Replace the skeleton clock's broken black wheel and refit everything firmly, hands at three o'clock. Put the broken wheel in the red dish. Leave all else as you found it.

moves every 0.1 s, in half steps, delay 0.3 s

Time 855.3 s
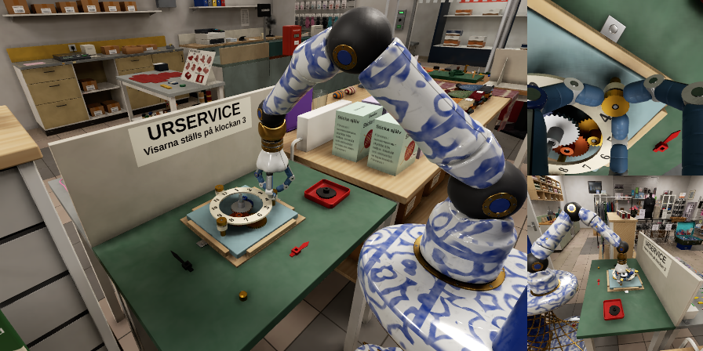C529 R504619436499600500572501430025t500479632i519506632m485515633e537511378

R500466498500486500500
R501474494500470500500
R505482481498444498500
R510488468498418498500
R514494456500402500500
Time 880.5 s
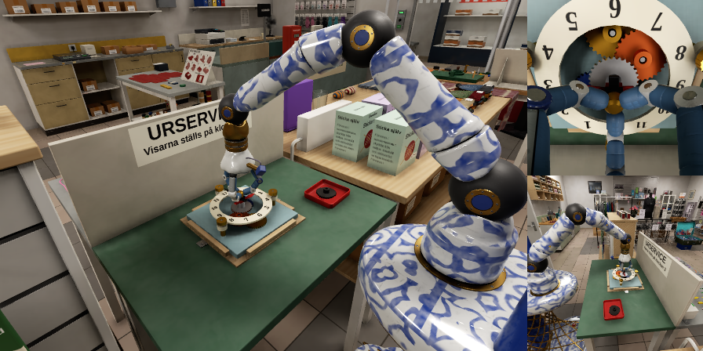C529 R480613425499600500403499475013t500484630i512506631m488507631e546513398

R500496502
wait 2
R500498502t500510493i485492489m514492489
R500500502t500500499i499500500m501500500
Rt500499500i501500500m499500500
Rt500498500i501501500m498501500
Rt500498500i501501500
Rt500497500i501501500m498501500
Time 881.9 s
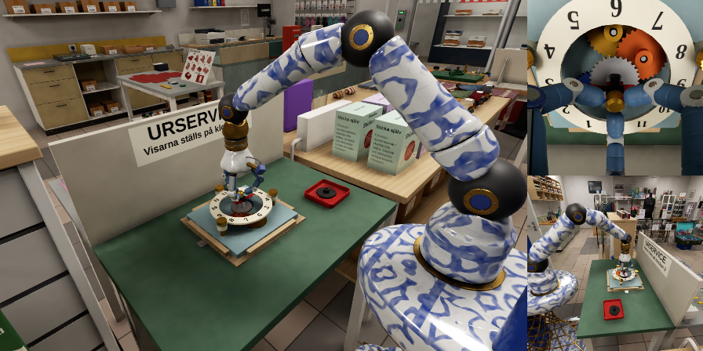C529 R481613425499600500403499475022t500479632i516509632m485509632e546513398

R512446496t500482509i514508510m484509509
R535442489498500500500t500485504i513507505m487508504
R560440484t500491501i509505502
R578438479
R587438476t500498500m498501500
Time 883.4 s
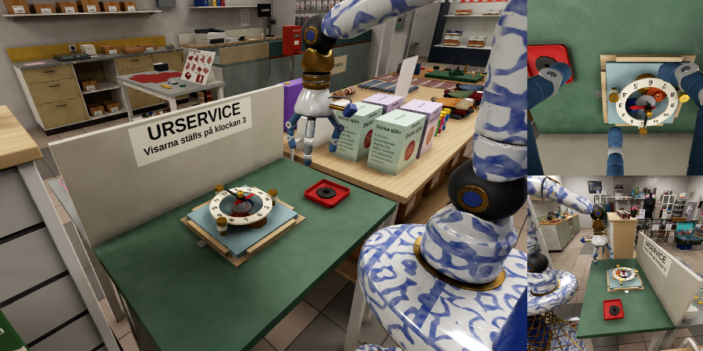C529 R529572412498600500403499475095t500444647i548528647m452528647e589486366

hold
hold
hold
hold
hold
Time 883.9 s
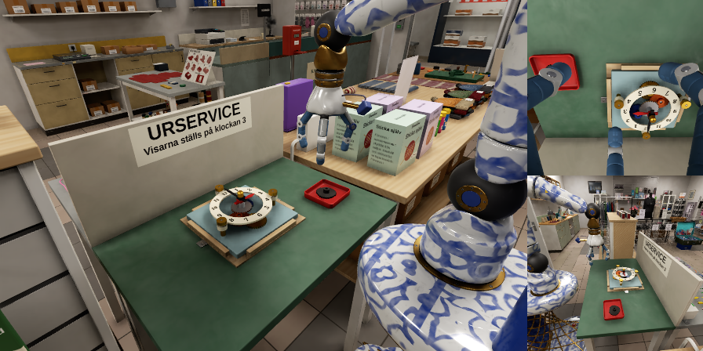C529 R534572410499600500403499475095t500444647i548528647m452528647e593486361

hold
hold
hold
hold
hold
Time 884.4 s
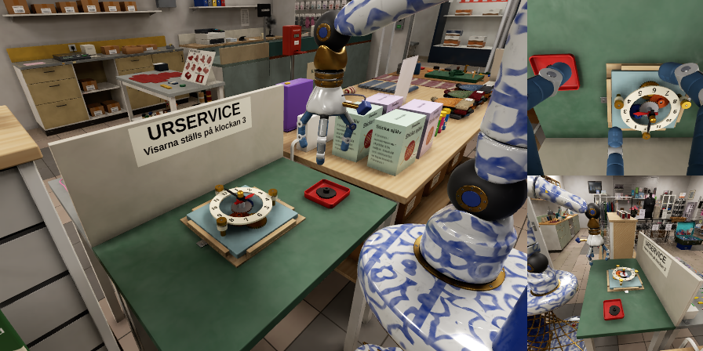C529 R534572410500600500403499475095t500444647i548528647m452528647e593486361

hold
hold
hold
hold
hold
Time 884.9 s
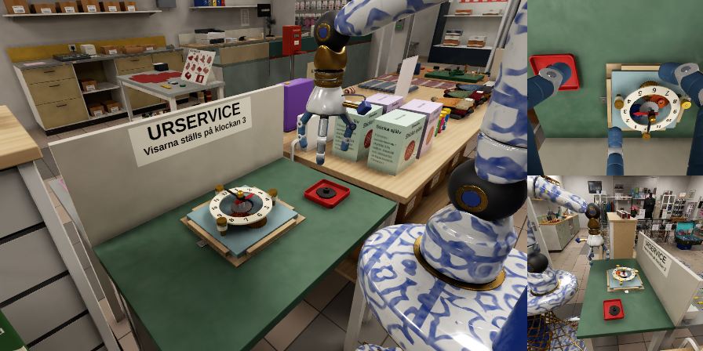C529 R534572410500600500403499475095t500444647i548528647m452528647e593486361

done
